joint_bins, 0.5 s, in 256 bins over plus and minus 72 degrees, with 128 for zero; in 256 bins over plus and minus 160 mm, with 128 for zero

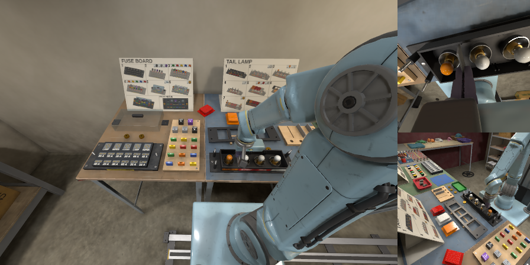R joints -25 3 -21 142 -9 41 -9, 333 21 71, -1 0 -100, 0 -100 0, 2. Torso joints 431. Base. Camera 18 186 575, 66 1 -76, 2 -100 0

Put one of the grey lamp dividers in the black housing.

130 135 129 132 138 115 125 0 128 128 128 128
